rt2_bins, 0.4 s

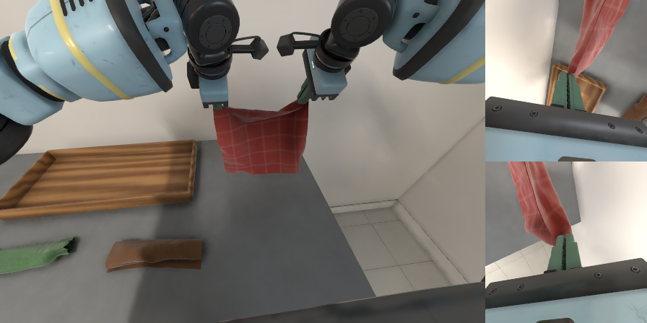R 574 -208 309, 53 1 -85, 85 -1 53, 3. L 574 1 306, 52 0 -85, -85 1 -52, 2. Base. Head -7 45. Camera 167 -10 510, 71 -9 -70, -12 -99 0

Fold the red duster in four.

0 128 128 128 128 128 128 247 128 128 128 128 128 128 249 128 128 128 128 128
